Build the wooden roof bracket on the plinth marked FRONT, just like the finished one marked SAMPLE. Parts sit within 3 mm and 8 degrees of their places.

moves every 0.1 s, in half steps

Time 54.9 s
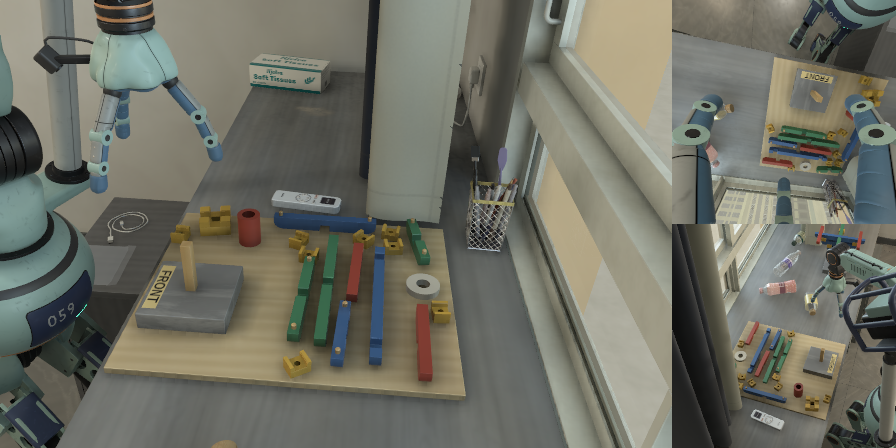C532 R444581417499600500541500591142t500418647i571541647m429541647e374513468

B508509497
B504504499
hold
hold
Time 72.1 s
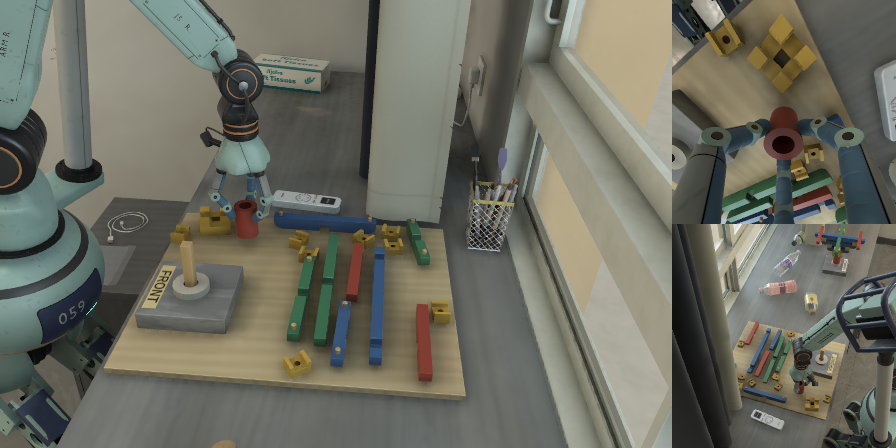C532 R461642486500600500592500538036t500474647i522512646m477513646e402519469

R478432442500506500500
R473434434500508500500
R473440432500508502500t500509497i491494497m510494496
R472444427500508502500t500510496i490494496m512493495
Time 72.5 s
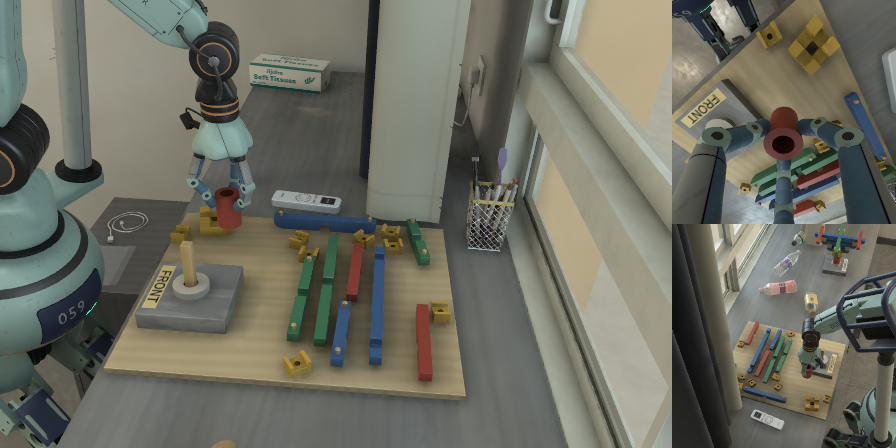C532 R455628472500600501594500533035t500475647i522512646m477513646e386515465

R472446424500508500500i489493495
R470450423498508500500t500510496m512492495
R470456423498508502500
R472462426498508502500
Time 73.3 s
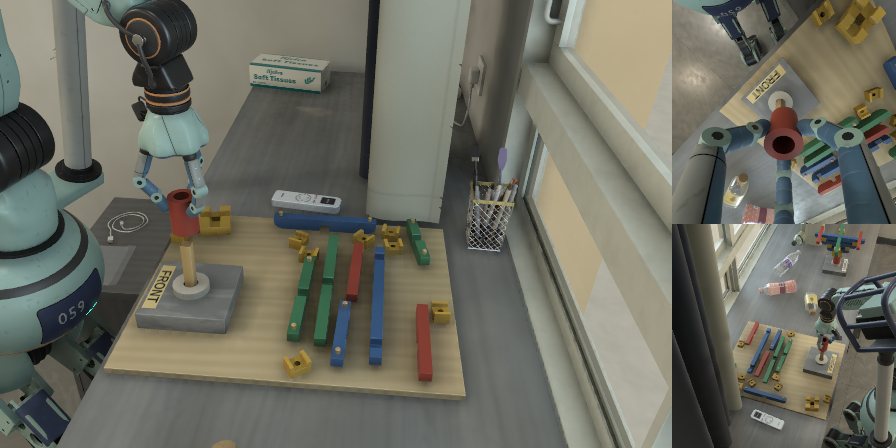C532 R444615444500600501597500523035t500475646i522512646m477513646e370513469

R494508483t500508497i491494496m510493496
R499508494t500507498i493495497m508494497
hold
hold
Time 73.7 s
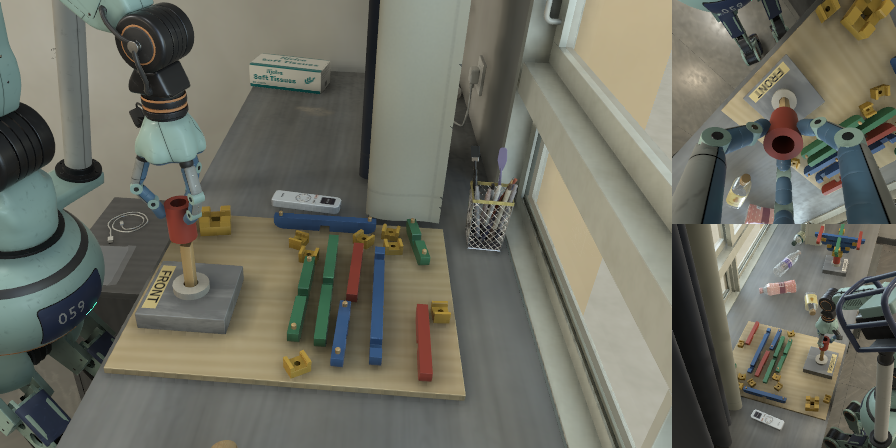C532 R444616443500600500597500523035t500474647i522512646m477513646e371513469

hold
hold
R504510501500500502500
R506518501499500504500
R504520499499500504500
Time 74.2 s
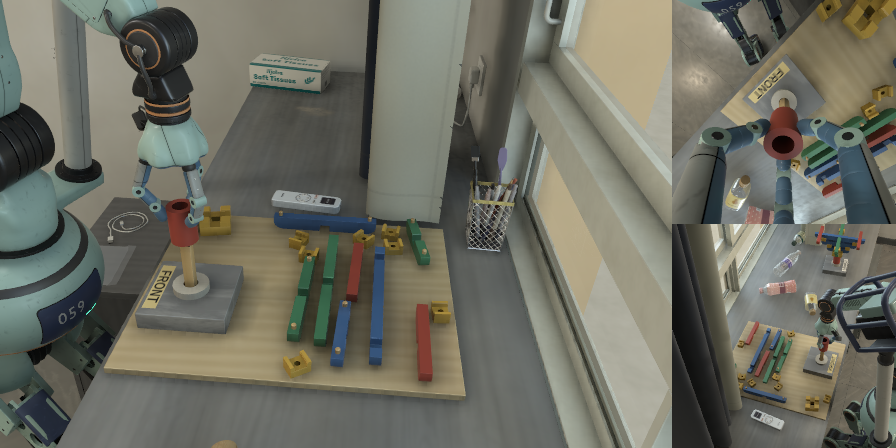C532 R444618443499600500597501522035t500474647i522512646m477513646e373513468

R502516500
R500518500
R500522500
R500536500
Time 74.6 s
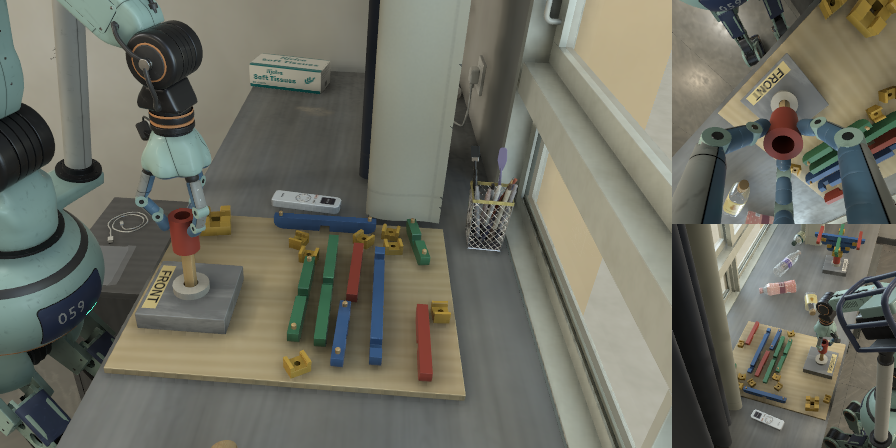C532 R444622443498600500597502523035t500474647i522512646m477513646e376513467

R500548500
R500556500
R500556500t500509496i492494496m510493496
R500546500t500510496i491493496m511492495
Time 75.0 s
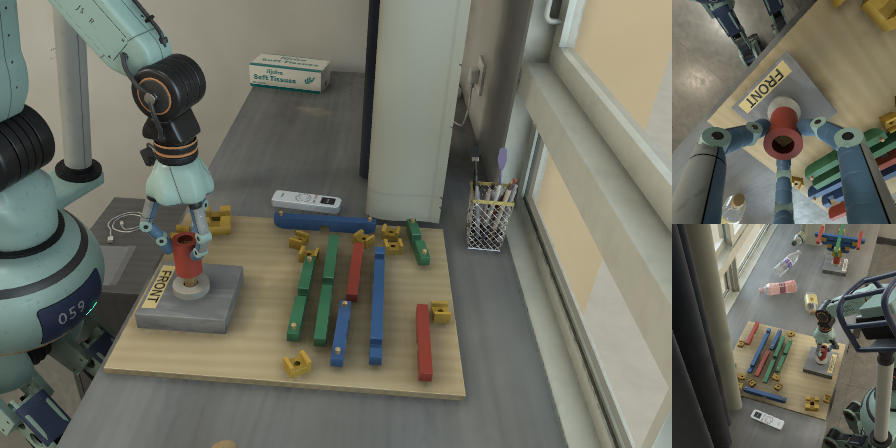C532 R445634443498600500597502523035t500474647i522512646m477513646e383514464

R500532500t500511496i490492496
R500520500
R500512500t500507497i494495497m507494497
hold
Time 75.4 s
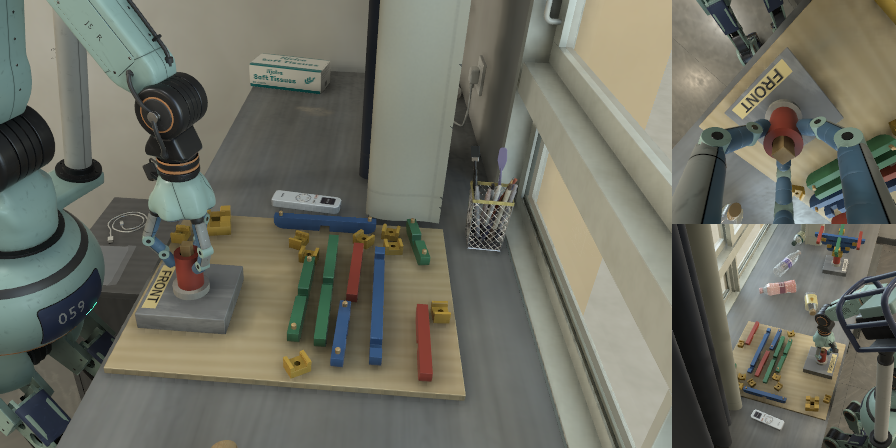C532 R445639443498600500597502523035t500474646i522512646m477513646e387515463

Rt500509497i492494497m509494497
Rt500510497i491493497m510493496
Rt500511496i490493496m511492495
R500500500
hold
hold
hold
R500500500
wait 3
Rm510492496
R500502500t500505498i495497498m505496498
Rt500499500i501500500m499500500
R498504500t500498500i502501500m498501500
Rt500496500i504502500m496502500
Rt500488500i510506500m490506500
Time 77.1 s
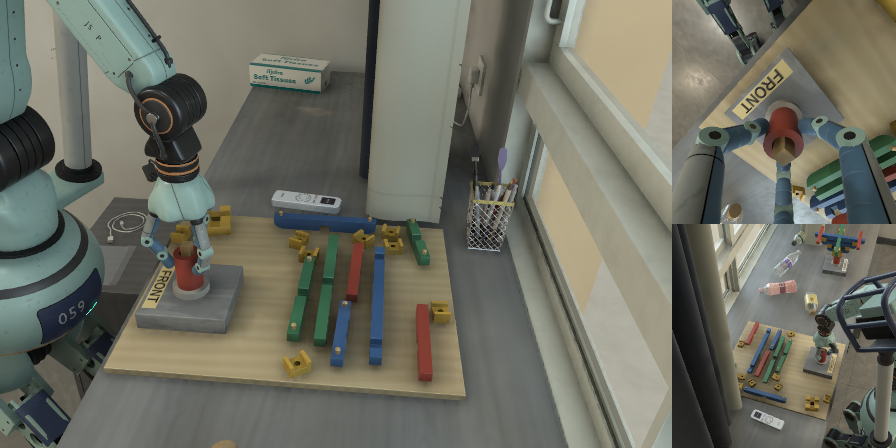C532 R444639443498600500597502523040t500472646i524513646m475514646e387515463

Rt500481500i518511500m483510500
Ri514509500m487508500
hold
Ri503502500
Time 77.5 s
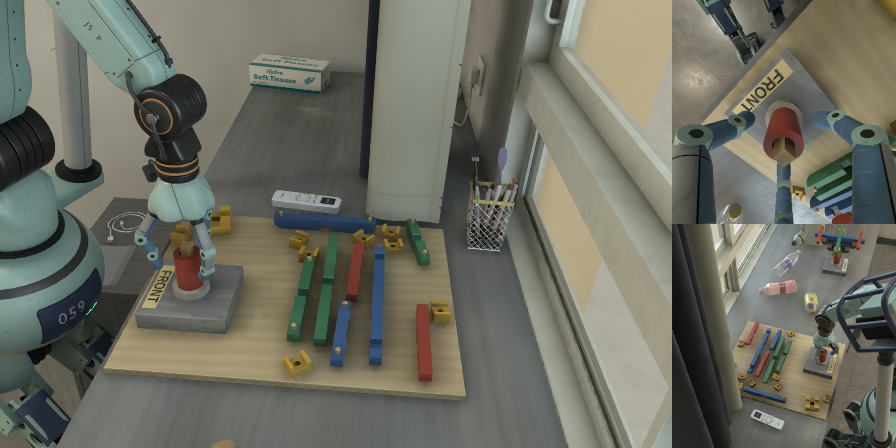C532 R444639443498600500597502523075t500454646i539523646m461522646e387515463

hold
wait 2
R500496500
R500494500
R499482504
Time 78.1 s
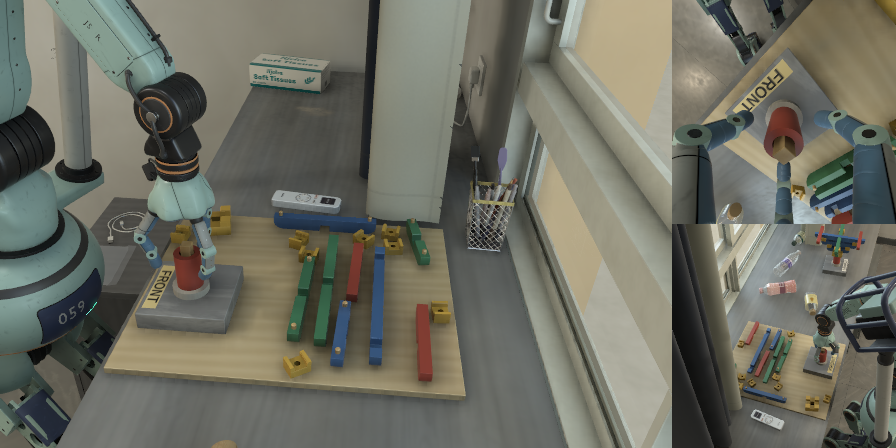C532 R444638443498600500597502523077t500453646i540523646m460523646e386515463

R501464510
R500460532500502500500
R500470561
R501488581500504500500
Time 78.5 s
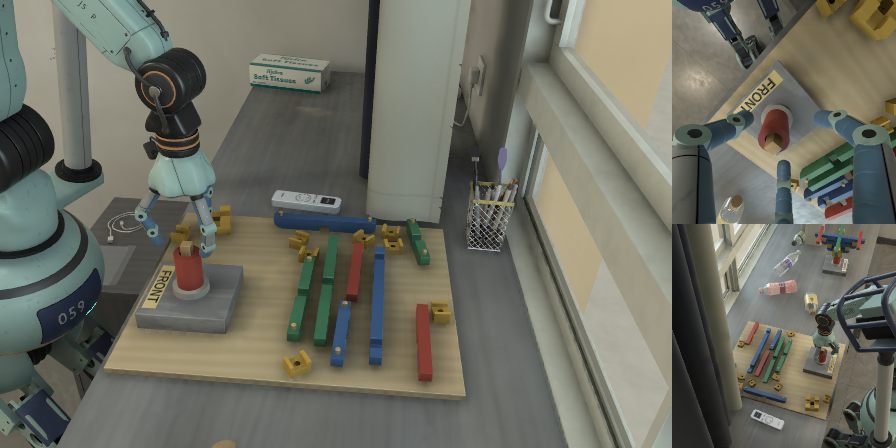C532 R444631450498600499598502522077t500453646i540523646m460523646e379513465

R501504593
R503516597502504500500
R503522597502504498500
R501526595502504498500
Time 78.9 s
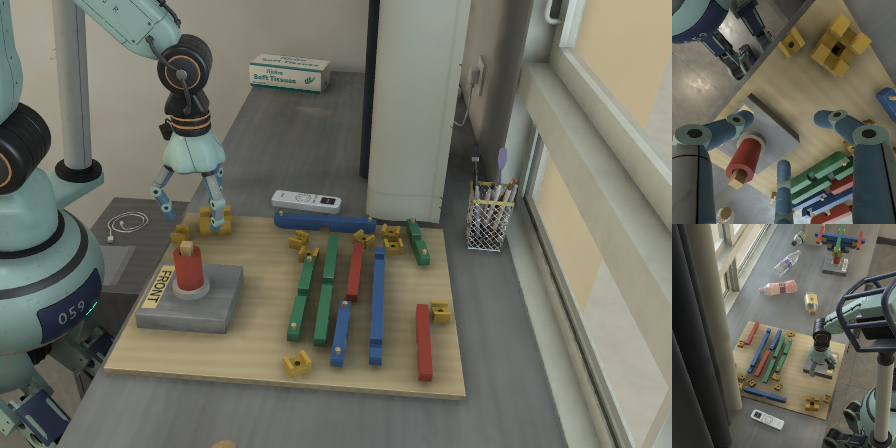C532 R445633470499600498598501519077t500453646i540523646m460523646e380514464

R499530593502504498500
R500534589504504501500
R501536583504504501500
R502536573
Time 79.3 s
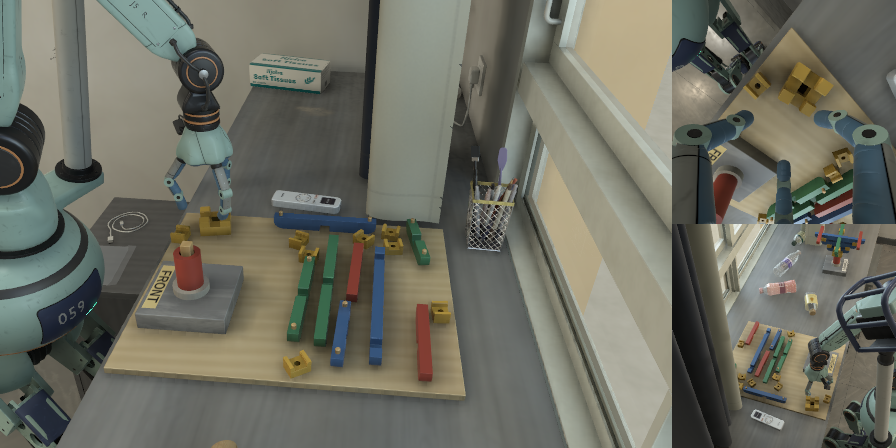C532 R445640489499600499599501515077t500453646i540523646m460523646e389515466

R502534559502502498500
R500530544
R500524528
R500516516502502500500
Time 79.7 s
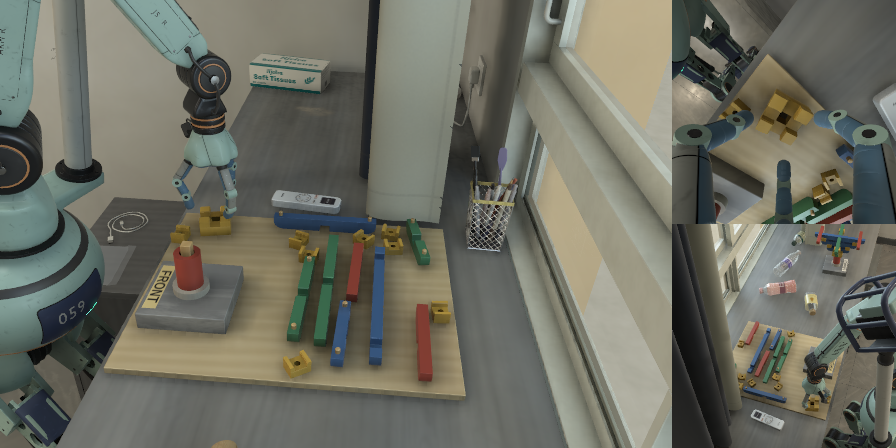C532 R445647499500600499599500515077t500453646i540523646m460523646e397517470

R499508506
R500504502
hold
hold
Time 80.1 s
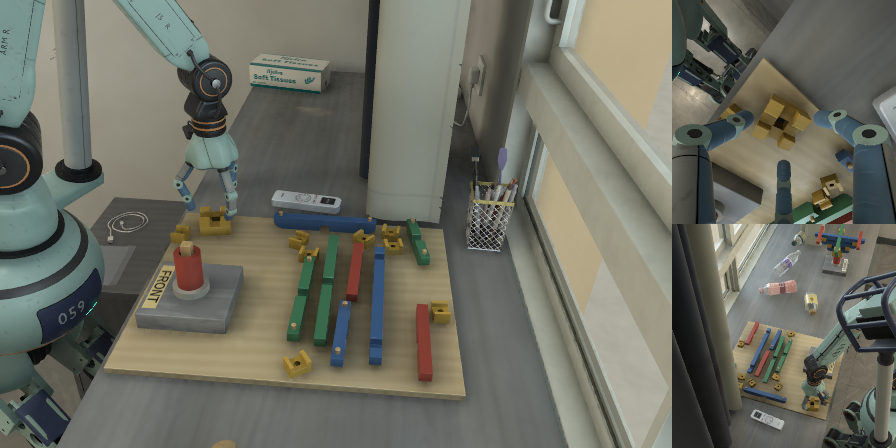C532 R445648500500600500599500514077t500453646i540523646m460523646e398518471

R500502500
R498514500
R498526498
R500534500
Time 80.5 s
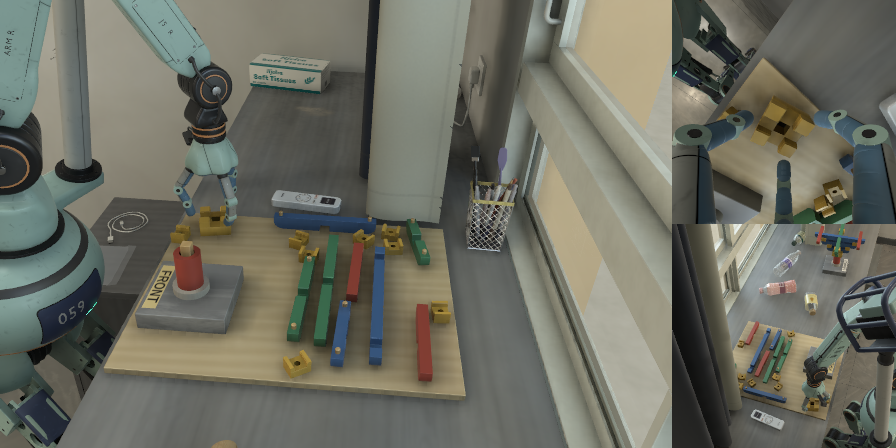C532 R445652500500600500599500514077t500453646i540523646m460523646e400518472

R500536500
R500528500500498498500
R500518500
hold
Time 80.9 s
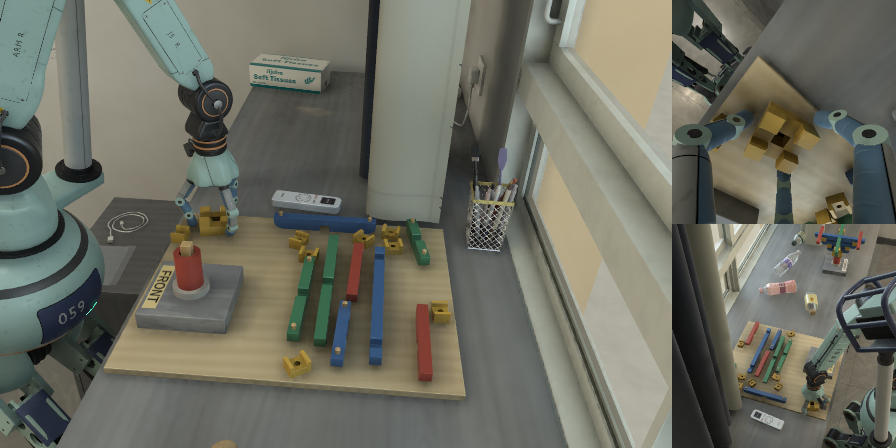C532 R445657500500600500599500514077t500453646i540523646m460523646e406521474

hold
hold
Rt500505500i496497500m504498500
hold
Rt500505500i496498500m504498500
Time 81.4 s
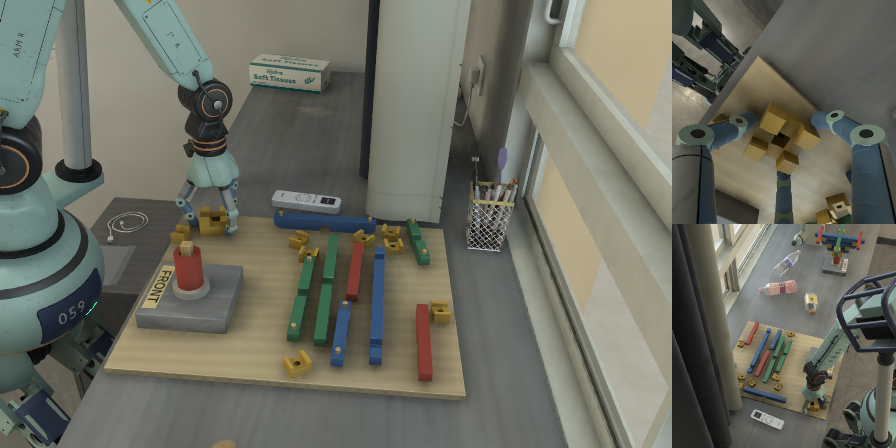C532 R445657500500600500599500514070t500457646i537521647m462522646e406521474

Rt500505500i496498500m504498500
Rt500505500i496498500m504498500
Rt500505500i496498500m500500501
Rt500501500i498499500m502499500
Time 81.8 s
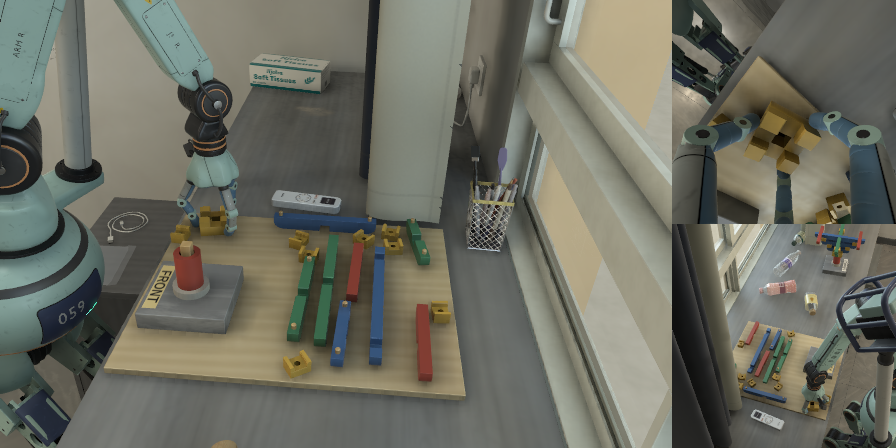C532 R445657500500600500599500514065t500462647i535520647m463521647e406521474

Rt500504499i494497499m507496499
Rt500506498i490495497m513493496
Rt500507498m512494497
R500492498i490495498
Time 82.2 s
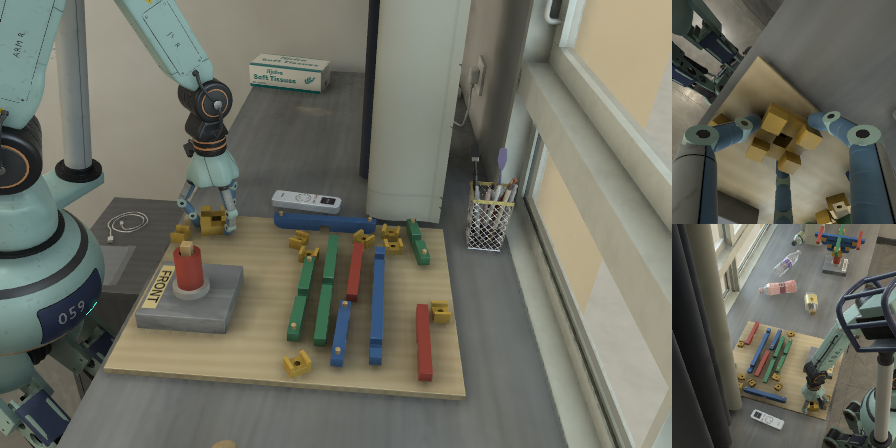C532 R445657500500600500599500515061t500463646i535519646m465518646e406521474

R500476498t500505499i489495498m510497498
R500458486500502500500
R499440464500504500500
R500434443500506500500m510498498
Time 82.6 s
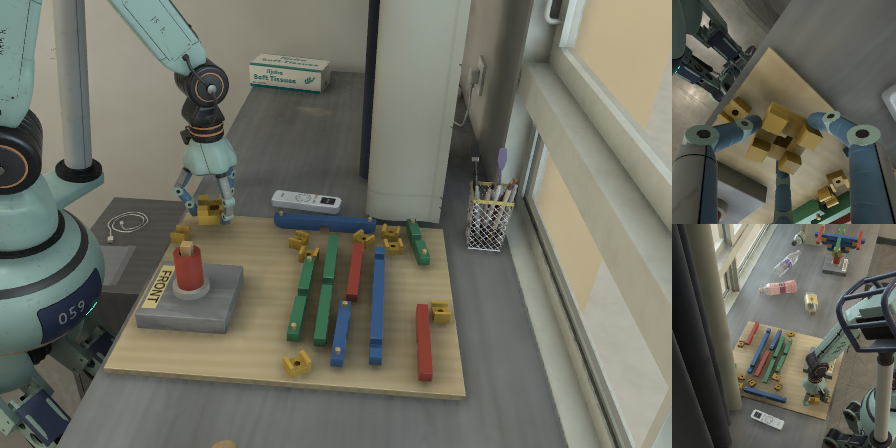C532 R445647494501600500599499513061t500464646i535519646m465518646e397517470

R499438431500508502500
R498446425500508502500
R499448421498508500500
R499452417498510500500i488496497m510498498
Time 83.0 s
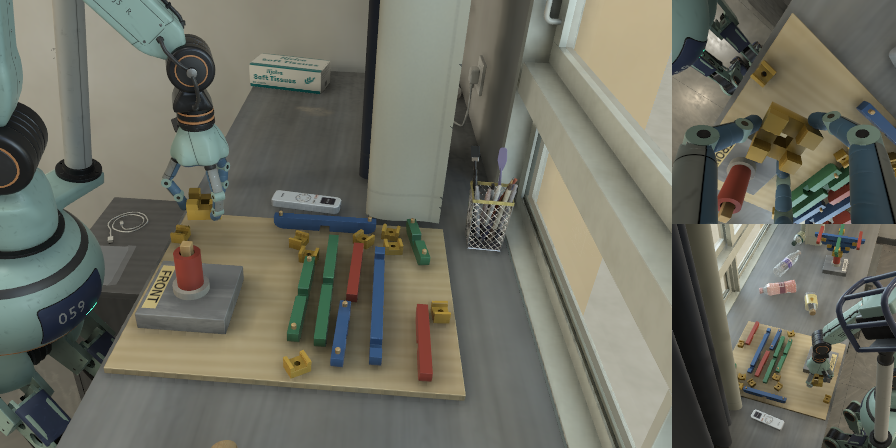C532 R445635478501600501600499506061t500464646i535519647m466519646e382514464

R501456415498510502500
R501460415498510502500
R499462415498508500500
R499468417498508500500
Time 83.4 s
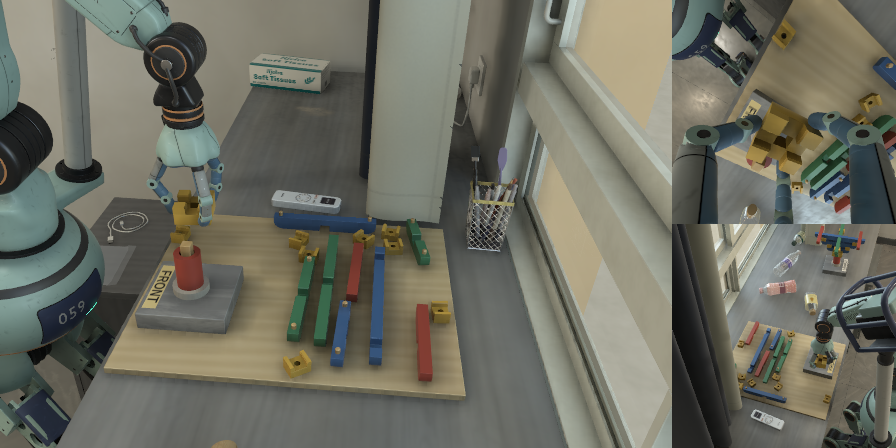C532 R445626460501600501600499500061t500464646i535519646m466519646e374513465

R501474421498510502500t500504499i488497497m511499498
R502482430498508502500
R500492439498506500500
R500500454496504499500
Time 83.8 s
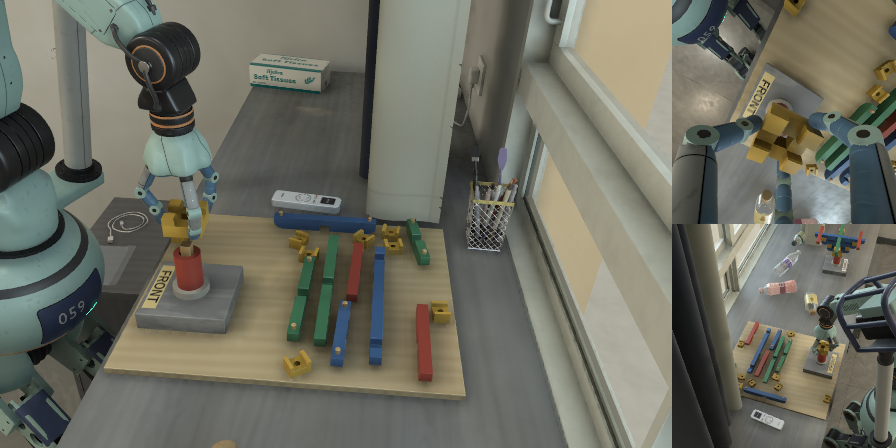C532 R445623445501600501600500494061t500464646i535520646m466520646e374513467

R502508472498504502500t500503500
R502510486
R501506494498500500500
R498504498
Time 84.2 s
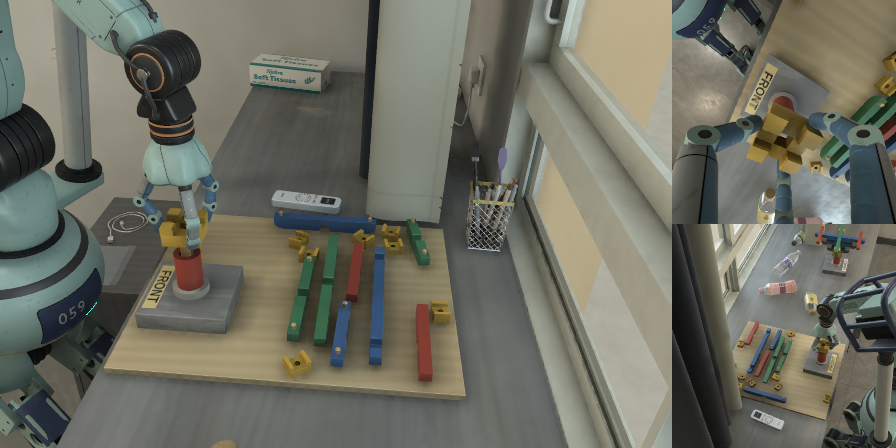C532 R445624443500600500600500493061t500464646i535520646m466520646e376513467

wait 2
Rm511499498
hold
Rt500502499
hold
R500504500500502500500i488497497
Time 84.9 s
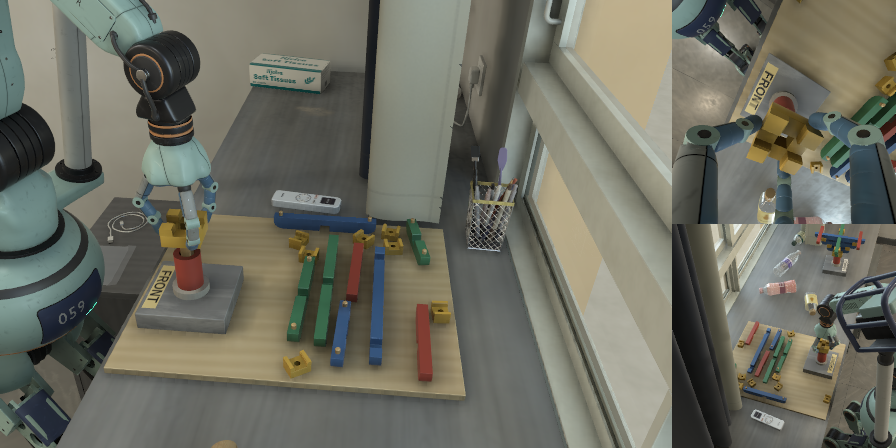C532 R445625443500600500600500493061t500464646i535520646m466520646e376513467

R500510500500506500500
R500514500500506500500
R500512500
R500510500
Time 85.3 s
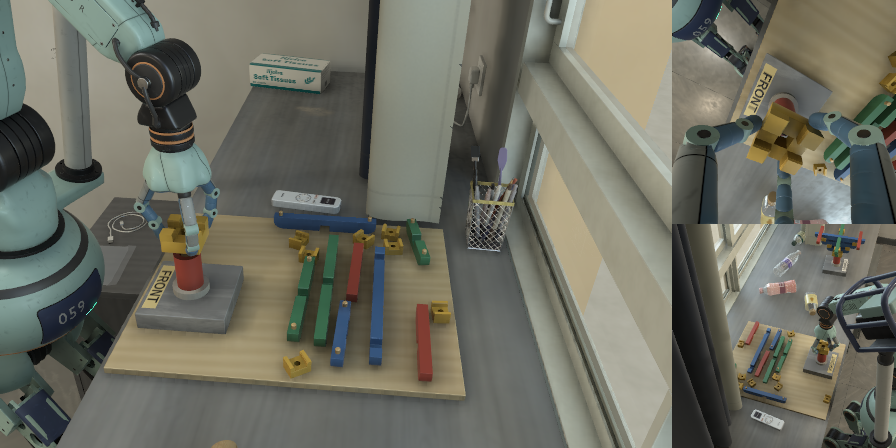C532 R445627443500600500599500490061t500464646i535520646m466520646e378513466

R500508500i487498498m511498498
R500512500
R500516500
R500516500
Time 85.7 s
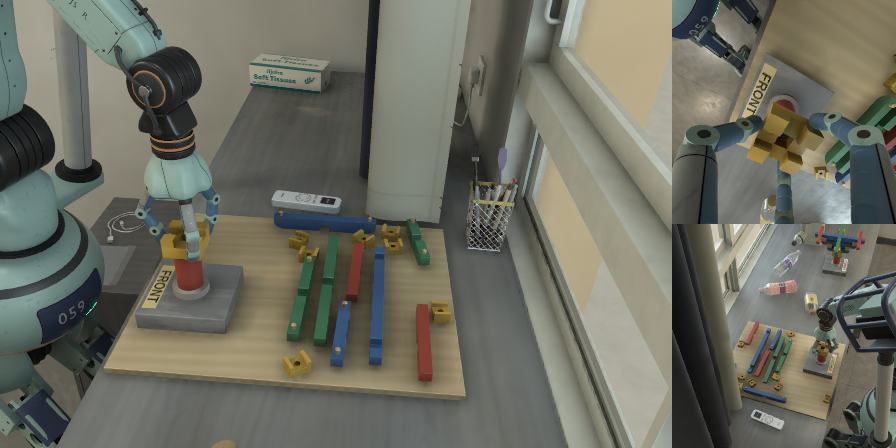C532 R445630443500600500599500490061t500464646i535520646m466520646e380513466

R500512500
R500508500
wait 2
Rt500501500i490498498m508499499
Ri497499500m503500500
Rt500499500i501501500m499501500
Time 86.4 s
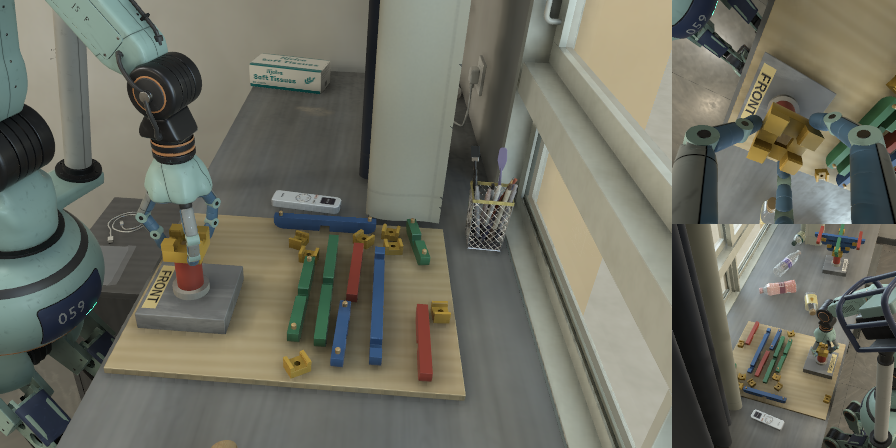C532 R445632443500600500599500490062t500464646i535520646m465520646e381514465

Rt500497500i503502500m497502500
Rt500495500i504503500m496503500
Rt500492500i505503500m495503500
Ri502501500m497501500
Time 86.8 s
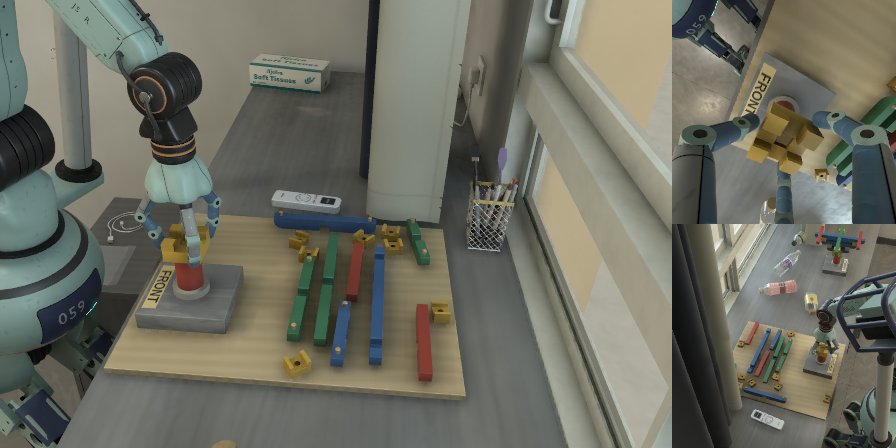C532 R445632443500600500599500490071t500459646i539523647m462523646e381514465

Rt500496501
Rt500498501
hold
R500498500
hold
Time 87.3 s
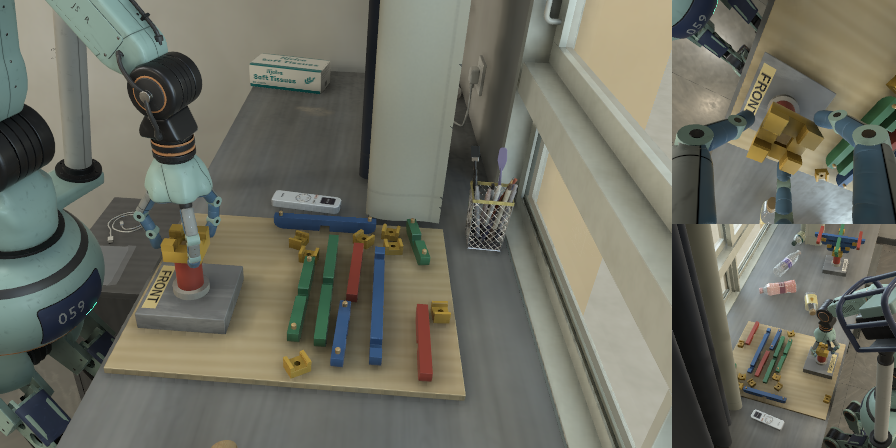C532 R445631443500600500599500490076t500454647i540523647m460523646e381514465

R500492500
R500476500
R498460500
R498462500
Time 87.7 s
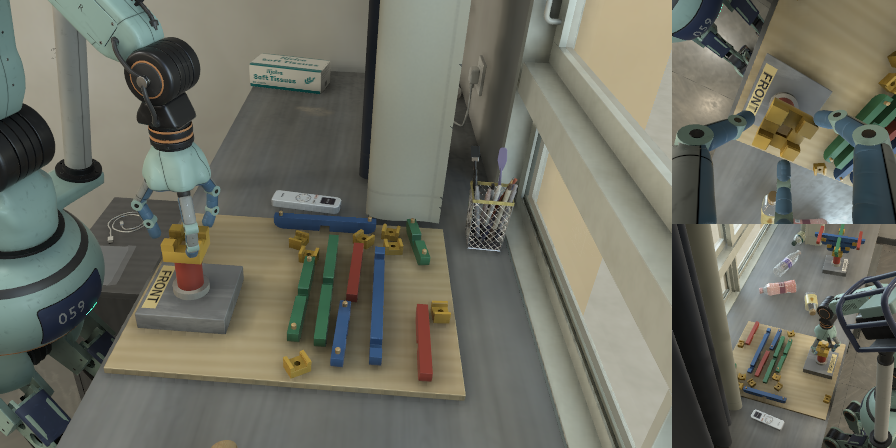C532 R444625443500600500599500490076t500454647i540523647m460523646e377513466

R500472500
R502488500502500500500
hold
R500500500
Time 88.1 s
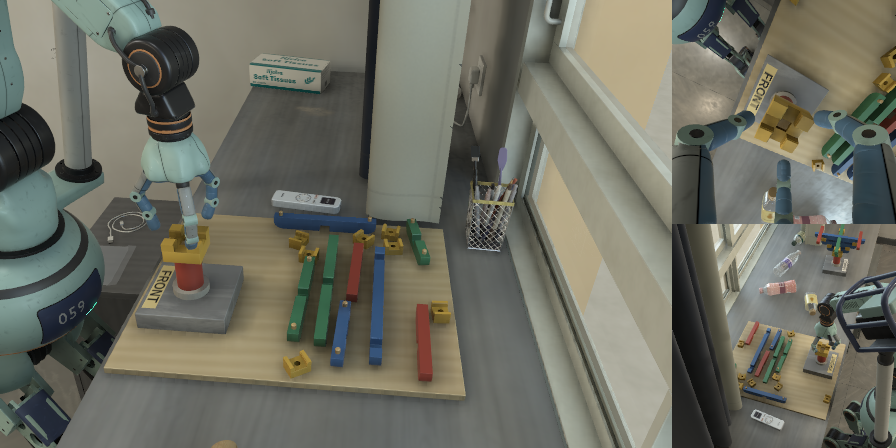C532 R444623443500600501599500490076t500454647i540523647m460523646e375513467

hold
R502498500t500506500i495497500m505497500
R508488503t500512500i490494500m510494500
R519478507t500512500i490494500m510494500
R546482516500498500500t500513500i490494500m510494500
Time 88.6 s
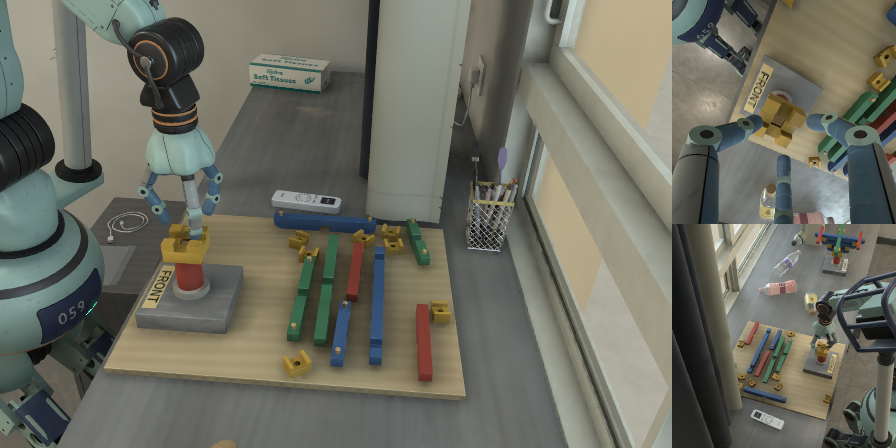C532 R448620444500600501599500490055t500466647i531518647m469518647e375513467

R573494524500496500500t500506500i490494500m510495500
R589506528500494500500t500506500i496497500m504498500
R595512531i496497500m504498500
R596518533500496498500t500505499i497498499m503498499
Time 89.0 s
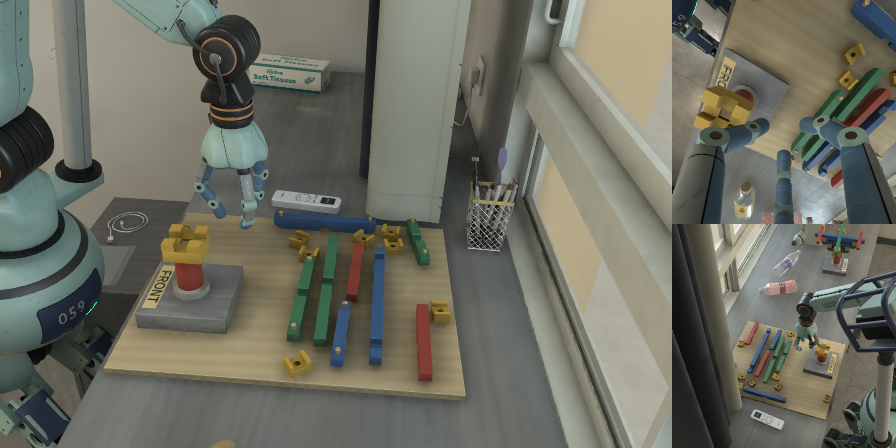C532 R467621450500600500600500493040t500473647i525514647m475514647e390516463

R595520531500494498500t500501500i498499500m502499500
R595522531500494498500
R595524531500494498500t500499500
R595526531500494498500
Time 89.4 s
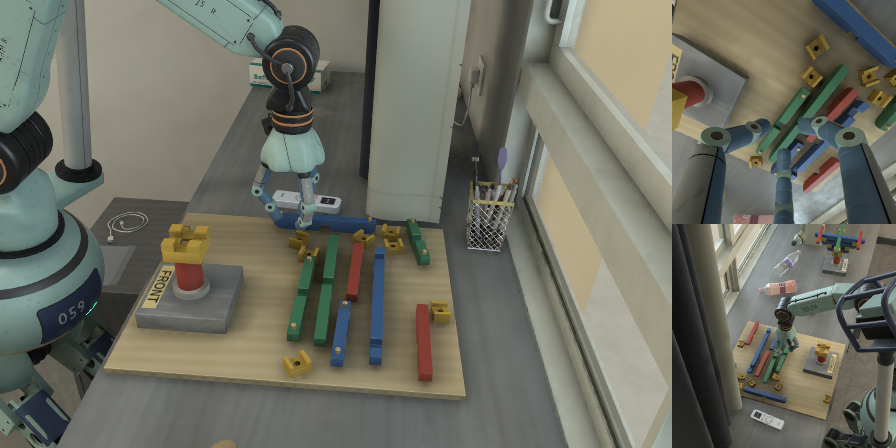C532 R488626457500600500600500498037t500474647i523513647m477513646e408522462

R595526531500494498500
R593526531
R595530531500496498500
R595532531500494498500
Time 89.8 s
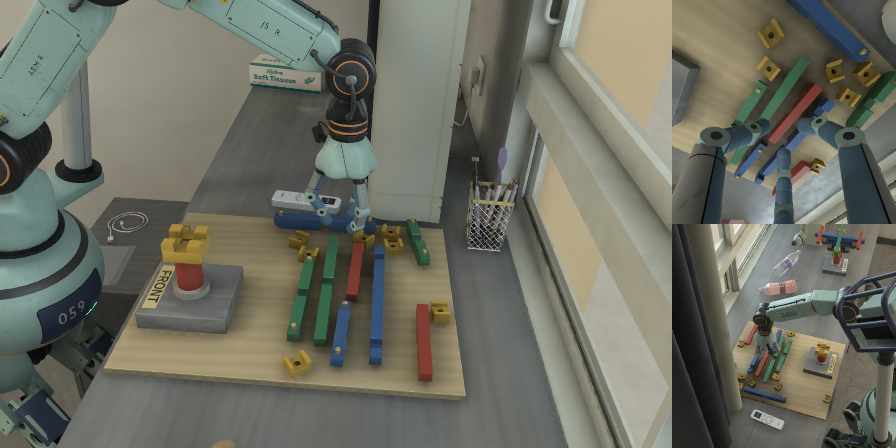C532 R508632464499600500600501501037t500474647i523513647m477513646e426533464

R595532529500494498500
R593532529500494498500
R589534528500494498500
R587536528
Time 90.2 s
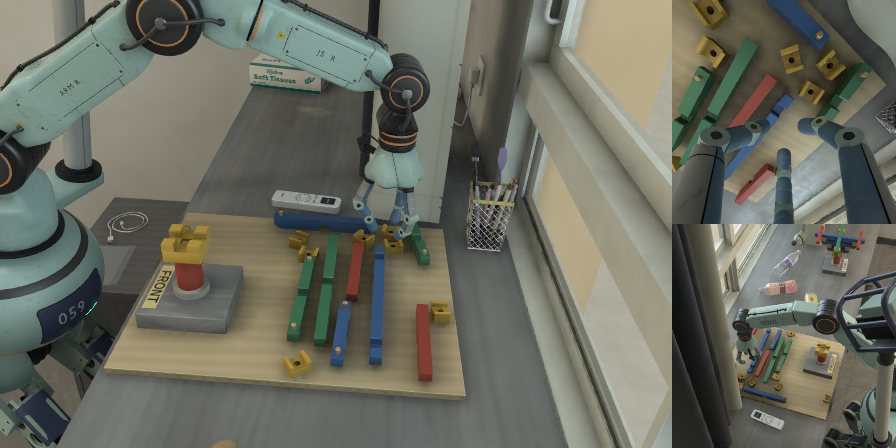C532 R528639470499600500600501506037t500474647i523513647m477513646e443550468

R581536525500496498500
R566532521500496498500
R552528515
R537522511500498498500
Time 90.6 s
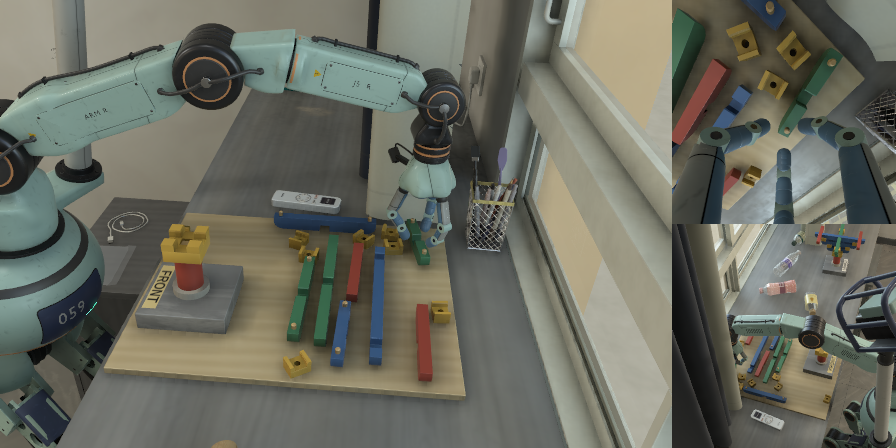C532 R541646475499600500600501508037t500474647i523513647m477513646e454571471

R523518507
R512510504
R506506501
hold
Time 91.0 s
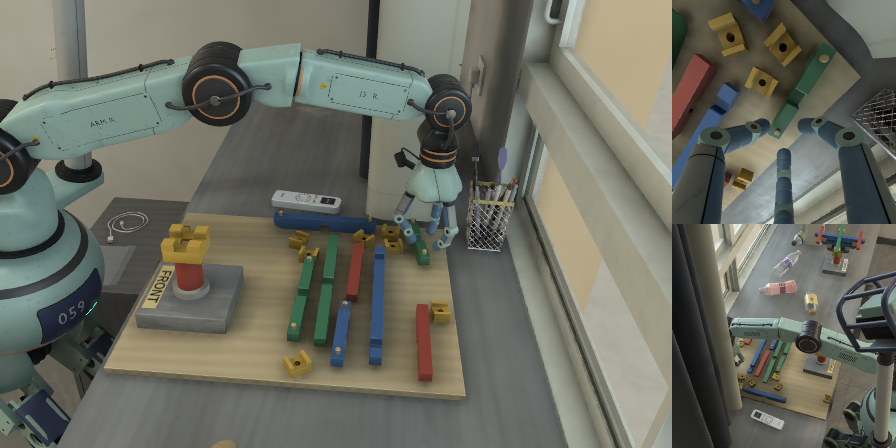C532 R544648475500600500600500508037t500474647i523513647m477513646e457578472

R500502500
hold
R500500500
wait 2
R500512500500498500500
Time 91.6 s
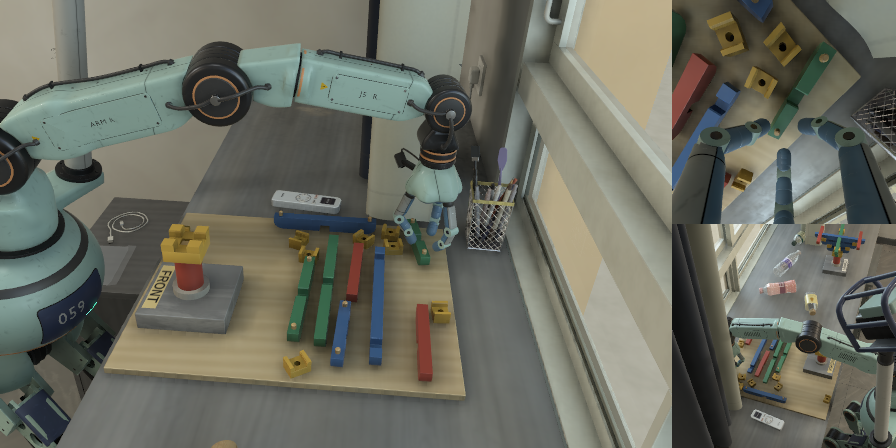C532 R544648475500600500600500508037t500474647i523513647m477513646e457578472

R500522502
R502530502500498498500
R502530500
R500522500
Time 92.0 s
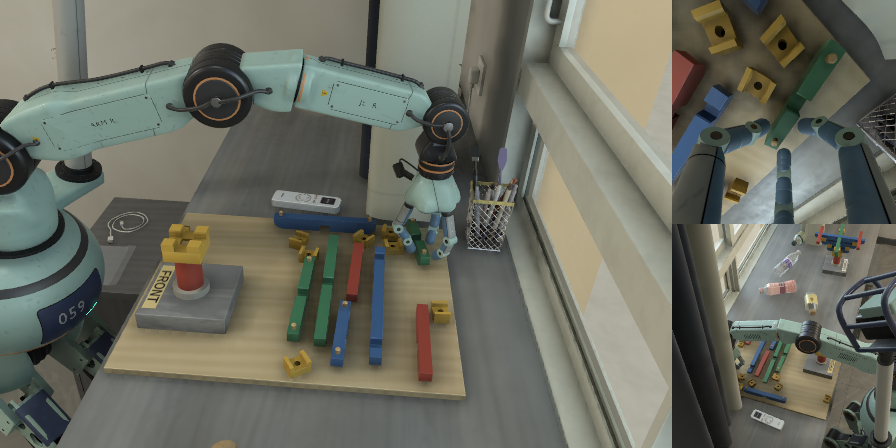C532 R544654476501600500600499510037t500474647i523513647m477513646e457579472

R500512500
hold
hold
hold
Rt500512500i489494500m510494500
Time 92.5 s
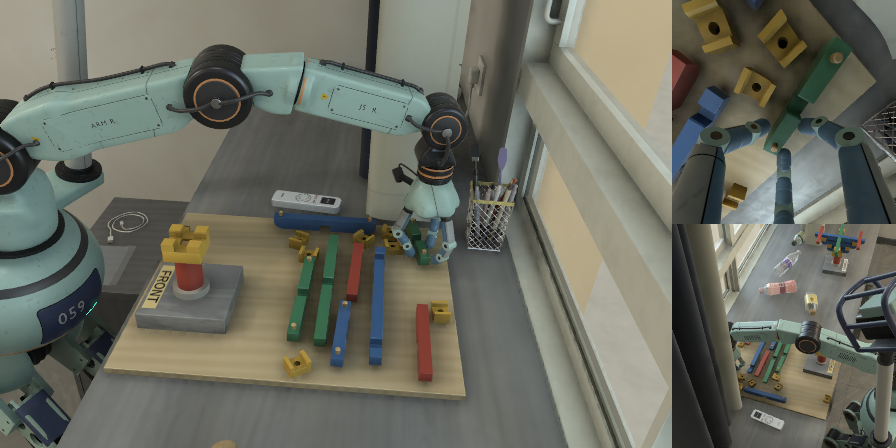C532 R544656476501600500600499510037t500474647i523513647m477513646e457579472

hold
Rt500506500i495497500m505497500
Rt500508495i490493493m510493494
Rt500520488i478485483m523485483
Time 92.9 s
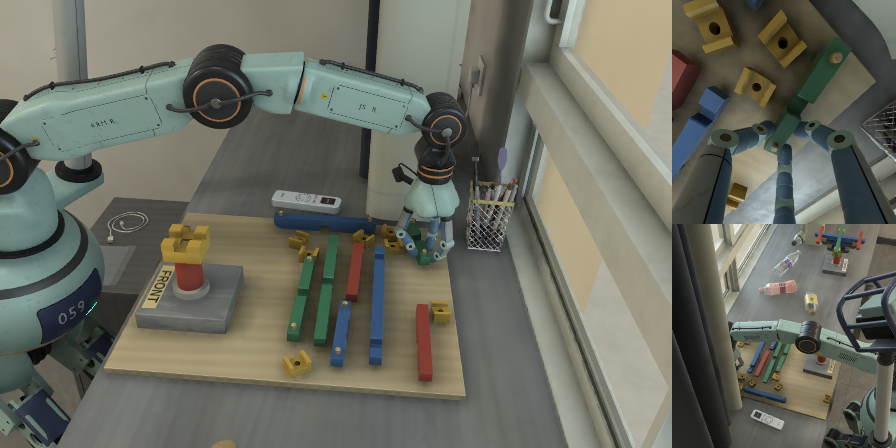C532 R544656476501600500600499510022t500480647i515510647m484510647e457579472

Rt500527483i471481476m529481476
R500490500t500530480i475481478m525481478
R500474500t500531479i481480482m523481478
R492450497t500531479i482479482
